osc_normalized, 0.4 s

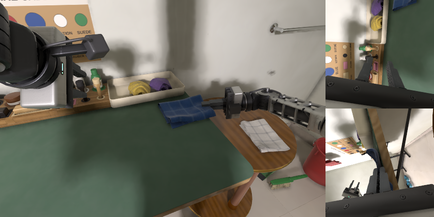R 565 -251 793, 25 95 -17, -3 -17 -99, 3. L 446 107 977, 76 -8 -64, -64 7 -77, 34. Base. Head -10 37. Camera 126 -15 1135, 79 -14 -60, -17 -99 0

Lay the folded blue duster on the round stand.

[-0.001, 0.016, 0.152, -0.187, -0.037, -0.001, 1.00, 0.000, 0.000, 0.000, 0.000, 0.000, 0.000, 0.39, 0.000, 0.000, 0.000, 0.000, 0.000]
